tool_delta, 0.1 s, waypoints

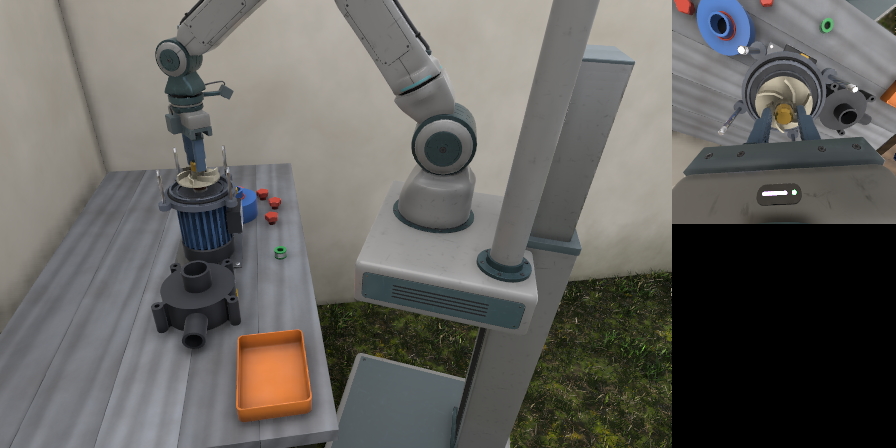R -303 399 901, 0 100 0, 63 0 -78, 36. Base. Camera 1401, 1 52 85, 100 -2 0

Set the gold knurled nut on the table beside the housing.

R500500499500500537500 B500500500
